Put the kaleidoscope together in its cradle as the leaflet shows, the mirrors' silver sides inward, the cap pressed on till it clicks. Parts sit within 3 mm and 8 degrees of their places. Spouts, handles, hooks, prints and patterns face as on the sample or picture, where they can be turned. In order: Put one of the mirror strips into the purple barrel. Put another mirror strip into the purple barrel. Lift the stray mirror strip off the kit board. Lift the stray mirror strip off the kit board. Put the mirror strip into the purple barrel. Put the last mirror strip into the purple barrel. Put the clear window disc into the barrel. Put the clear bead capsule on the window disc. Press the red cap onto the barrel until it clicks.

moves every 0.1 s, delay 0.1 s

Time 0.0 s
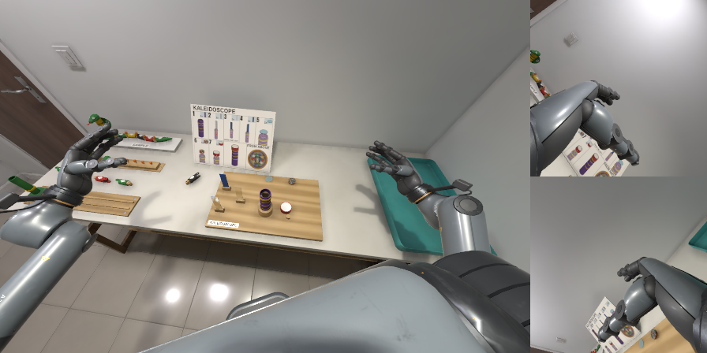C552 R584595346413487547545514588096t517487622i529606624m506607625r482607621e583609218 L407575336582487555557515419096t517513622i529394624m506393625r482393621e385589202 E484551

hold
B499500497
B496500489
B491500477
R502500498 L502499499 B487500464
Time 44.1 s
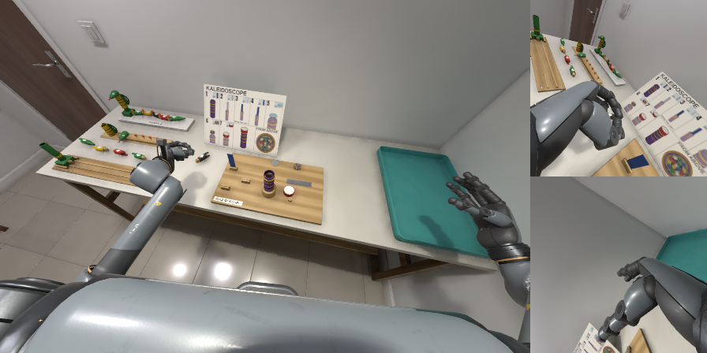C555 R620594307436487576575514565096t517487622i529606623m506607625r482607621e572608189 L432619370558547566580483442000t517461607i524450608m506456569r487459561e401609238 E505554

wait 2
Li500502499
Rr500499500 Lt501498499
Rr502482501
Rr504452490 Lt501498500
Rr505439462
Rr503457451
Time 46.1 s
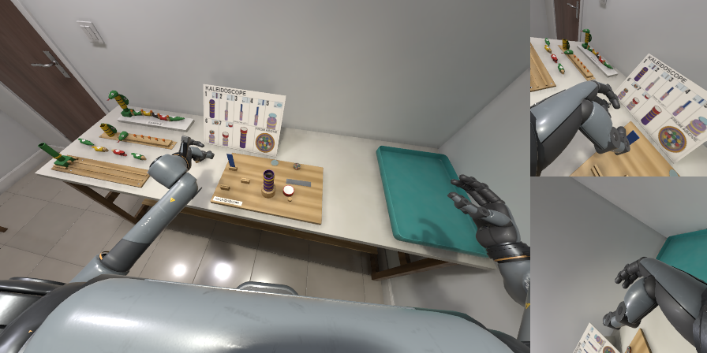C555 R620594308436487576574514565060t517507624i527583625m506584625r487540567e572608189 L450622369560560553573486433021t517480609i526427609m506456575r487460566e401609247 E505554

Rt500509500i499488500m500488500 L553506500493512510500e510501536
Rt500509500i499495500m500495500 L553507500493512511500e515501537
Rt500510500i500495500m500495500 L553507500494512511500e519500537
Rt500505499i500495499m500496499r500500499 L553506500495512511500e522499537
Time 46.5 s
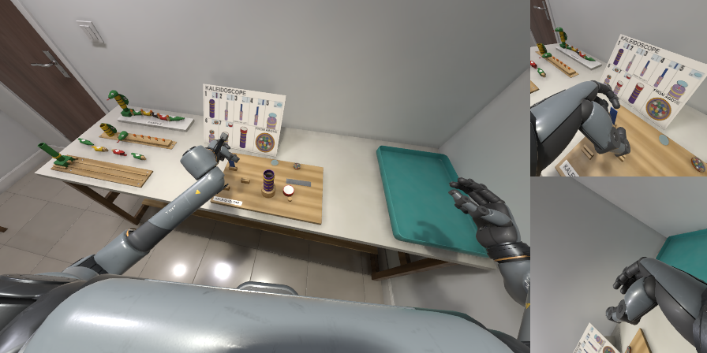C555 R620594308436487576575514565034t517519624i526569625m506570625r487540567e572608189 L473626368557575535562490422022t517481607i526427609m506456575r487460566e406609263 E505554

Rt500501500i500498500m500498500r500501500 L553507500495512511500e526499537
Rt500502500i500499500m500499500r500500501 L553507500495512511500e530497536
Rt501513497i500495499m500495498r500500499 L553507499495512512500e533495534
Rt500502500i500501500m500499500r500499500 L554507499496512512500e536493533
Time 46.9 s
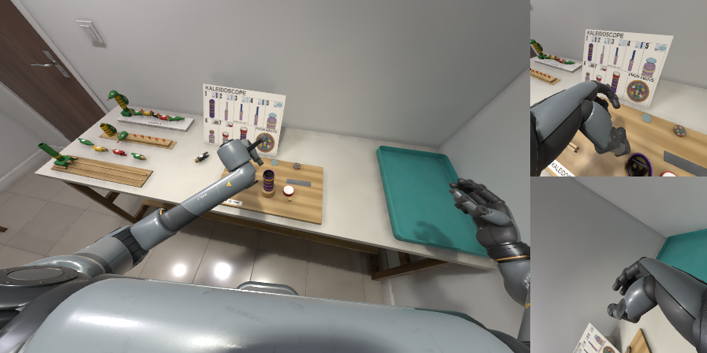C555 R620594308436487576575514565027t517524624i525567625m506568624r487541567e572608189 L496630367548586519548493412022t517481607i526427609m506456575r487460566e417609279 E505554

Ri500502500 L554508499498512512500e538492530
Rt499495501r500500501 L553509499498512512500e540490527
L551512499498512513500e542488523
Rm500501500 L548516499499512513500e541487519
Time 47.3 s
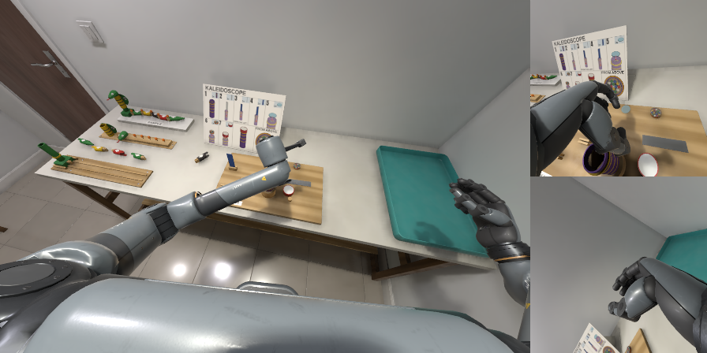C555 R620594308436487576575514565023t517527624i525567624m506566624r487540567e572608189 L519634366532594508532497405022t517481607i526427609m506456575r487460566e435605293 E505554

L541522499499512512500
L532527499499512512500
L520534499500512511500
L508541500501511510500
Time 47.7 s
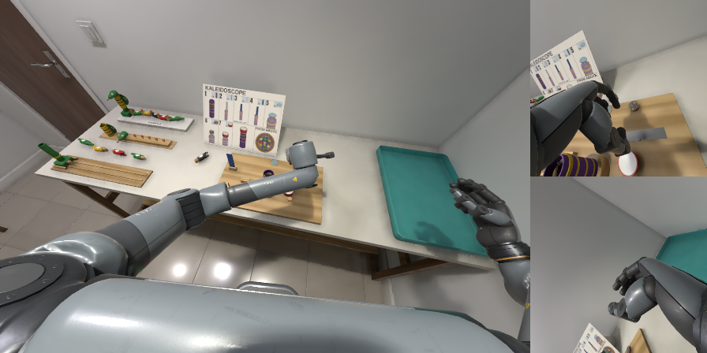C555 R620594308436487576575514565024t517527623i525567624m506567624r487540567e572608189 L537643365513599502514500401022t517481607i526427609m506456575r487460566e452599299 E505554

L502540500501508508500
L500535500501505505500
L500524500
L499515499500501500500e502500499
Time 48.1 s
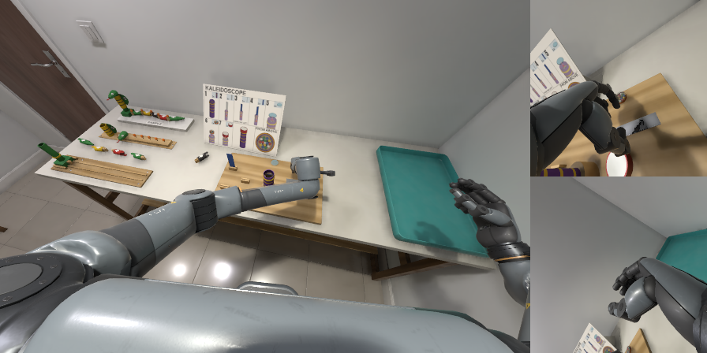C555 R620594308436487576575514565024t517527623i525567624m506567624r487540567e572608189 L539660365500600503501503400022t517481607i526427609m506456575r487460566e459599297 E505554

L500507499
hold
hold
hold
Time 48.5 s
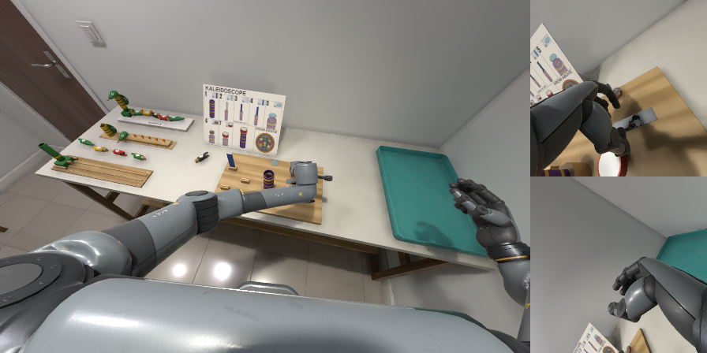C555 R620594308436487576574514565024t517527623i525567624m506567624r487540567e572608189 L539664365500600503500503400022t517481607i526427609m506456575r487460566e459600297 E505554

hold
L499503500
L499508500
L500513500
L500516500
